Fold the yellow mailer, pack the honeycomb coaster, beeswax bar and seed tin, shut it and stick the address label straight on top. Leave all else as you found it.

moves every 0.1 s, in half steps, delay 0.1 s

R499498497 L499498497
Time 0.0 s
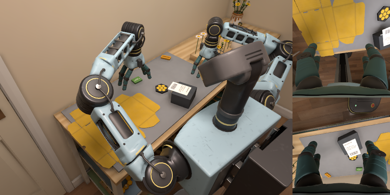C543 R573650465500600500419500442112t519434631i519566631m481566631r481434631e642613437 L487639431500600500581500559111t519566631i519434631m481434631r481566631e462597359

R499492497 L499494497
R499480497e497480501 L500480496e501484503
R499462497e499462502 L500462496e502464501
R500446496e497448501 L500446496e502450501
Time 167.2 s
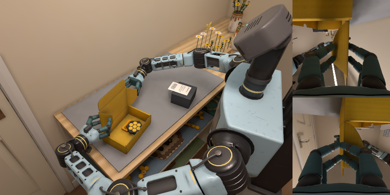C543 R475674445455518413589503454000t519492627i519503625m481506627r481495626e573644481 L453674401549517586413497550026t518522631i519479631m481478631r481522631e486646307

R501498498t500492503r500489504 L509498520500504500500t500494499i500507498m500510497r500492498
Rt500497501m500508502 L507498519t500495499i500507498m500510497r500493498
L507498519500498500500t500494499i500507498m500511497r500492498
Rm500502501 L504498517500496500500t500494498i500507498m500511497r500491497
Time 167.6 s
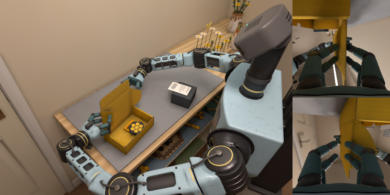C543 R474674445455518413589503454017t519483631i519516630m481517631r481483631e573644481 L454674405551517584415497552011t518515630i519488628m481485629r481515629e485645311

Rm500500501 L503498514500494500500t500493498i500507498m500510497r500490497
Rm500499500r500501500 L501498510500492500500t500493498i500508497m500510496r500490496
Ri500500501 L501498506500490500500t500494499i500509497m500510496r500491497
Lt500494499i500510496m500511496r500491497
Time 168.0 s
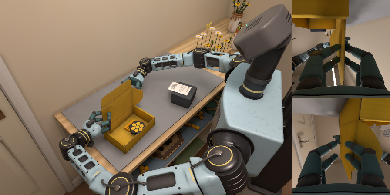C543 R474674445455518413589503454017t519483631i519517631m481517631r481483631e573644481 L454674407548517586413498549002t518510628i519492627m481490628r481510628e485646312

L501498498500494500500t500493498i500511495m500512495r500490496
Lt500492496i500512494m500513494r500488495
Lt500491496i500513493m500514493r500487494
Li500514493m500515493r500486494
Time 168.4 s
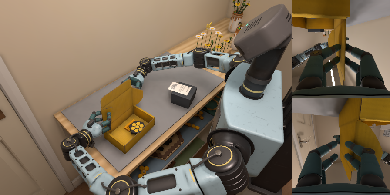C543 R474674445455518413589503454017t519483631i519517631m481516631r481484631e573644481 L454674408545517588411498546001t518510629i519493628m481491629r481509628e486646309

Lt500490496i500515492m500516492r500485493
Lt500489495i500516491m500517491r500484492
Li500517490m500518490r500483491
Lt500488494i500519489m500519490r500482491
Lt500487494i500519488m500520489r500481490
Lt500487493i500520487m500521488r500480489
Lt500486492i500521486m500522487r500479488
L501498498i500522486m500523487r500478488
Lt500485492i500523485m500524486r500477487
Lt500484492i500524484m500525485r500476486
Lt500483491i500525483m500526484r500475485
Li500526482m500526483r500474484
Lt500482490i500527481m500527482r500473483
R507498507t500492500i500508500m500510501r500491501
R517498525m500512501 Lt500481489i500528479m500529481r500471481
R527498540m500513500r500492500 Lt500480489i500529478m500530480r500471480
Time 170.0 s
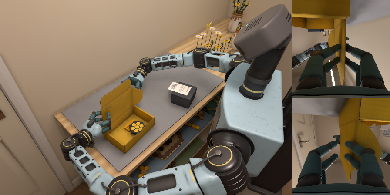C543 R475674446455518413589503454020t519482631i519518632m481517631r481483631e573644481 L454674407545517588411498546000t518510628i519494627m481492628r481509629e486646310

R534498547m500510500 Lt500479488i500530477m500530479r500470479
R538498540500502500500m500502500 Li500530476m500531478r500469478
R543498529500504500500m500497500 Lt501478487i500531475m500532477r500468477
R552498511500508500500 Li500532473m500532476r500467476
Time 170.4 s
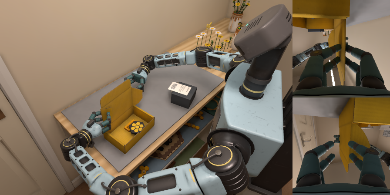C543 R480674453454518413589503454033t519475631i519524632m481529631r481475631e577643483 L454674407545517588411498546000t518510628i519494627m481492628r481509629e486646310

R560498495500510500500 Lt500477486m500533475r500466475
R553500486500510500500 Li500533471m500534474r500466474
R532500490
R513498494
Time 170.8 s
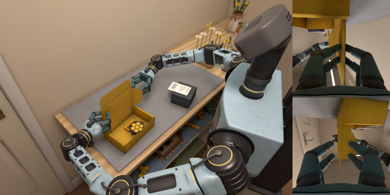C543 R489674454449518416586503449033t519475631i519525632m481526631r481475631e589641486 L454674407545517588411498546000t518510628i519494627m481492628r481509629e486646310

hold
hold
hold
R491486485498500499500
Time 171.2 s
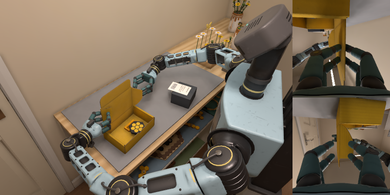C543 R490674454448518416585502448033t519475631i519525632m481526631r481475631e591641487 L454674407545517588411498546000t518510628i519494627m481493628r481509629e486646310

R480474471498500496500t500497500i500503500m500502500r500498500
R481474455498500496500
R491486447r500498500
R496494453
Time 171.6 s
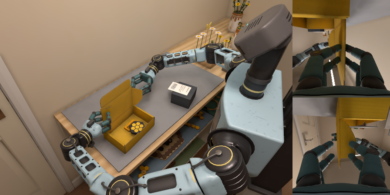C543 R488671450449518416585500448037t519473631i519526632m481527631r481474631e589641487 L454674407545517588411498546000t518510628i519495626m481492628r481509629e486646310

R497498463
R494498472m500502500
R490500478
R488498481
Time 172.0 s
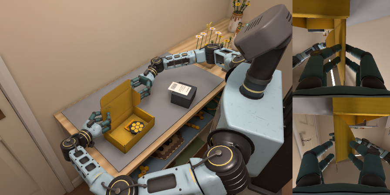C543 R486670443449518416585500448039t519472631i519527632m481526631r481473631e589641486 L454674407545517588411498546000t518510628i519495626m481492628r481509629e486646310

R489498484
R492498490m500502500
Rm500502500 Lm500533475
hold
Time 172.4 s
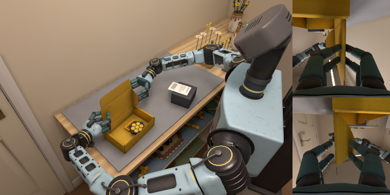C543 R484670440449518416585500448039t519472631i519527632m481527631r481473631e587642486 L454674407545517588411498546000t518510628i519495626m481492628r481509629e486646310

hold
R506500494504500505500 L505498496505500508500
R511502490509500512500 L510500492510500514500
R517504484516500519500 L514500490516500519500
R521504482520500524500 L517502487519502523500
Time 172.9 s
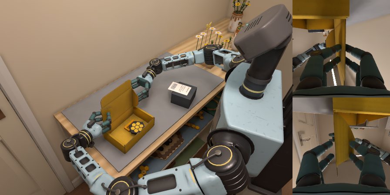C543 R485670440448518416585504448039t519472631i519527632m481529631r481473631e588642486 L454674407545516588411493546000t518510628i519494626m481493628r481509629e486647309

R521506482522500525500m500500501 L518504486521502527500
R521508482523502528500m500499501 L518506486521504530500
R521510482523500528500 L518508486521504530500
R521512482523500528500 L518508486521506530500i500534470m500532476
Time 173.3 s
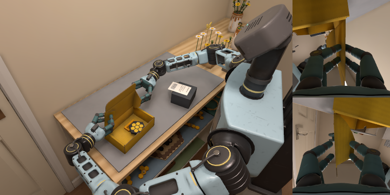C543 R488672437445520419583523450039t519472631i519527632m481529631r481473631e593642487 L457674405544512589415475545000t518509628i519494627m481493628r481509629e488650305

R518512483521500527500 L517510487520506529500
R518514483522500525500m500499500 L517510487520506529500
R518514486522500525500 L516510489519508530500
R518516486522500525500m500498499 L516510489518508532500
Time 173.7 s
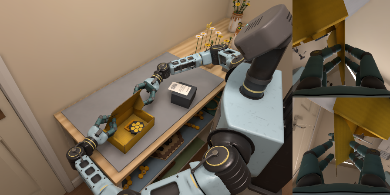C543 R491674434442522422577544454039t519472631i519527632m481528632r481473631e597642487 L460676402545509589422455544000t518509628i519494627m481493628r481509629e490652303

R516516486521500527500 L514512490518508532500
R515516488521500527500 L514512490516508531500
R514516490519500523500 L512512491514508527500
R511512490514500518500 L509510494511508524500
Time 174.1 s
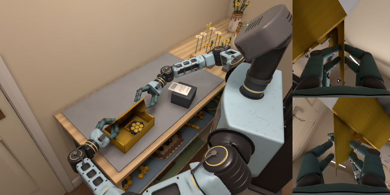C543 R494677432438522425569561461039t519472631i519527632m481528631r481473631e601644486 L462678400548508587435437541000t518509628i519494627m481493628r481509629e491654302

R507508493510500511500 L507506497507506516500t500478487i500534468
L504502498
hold
Rm500498500
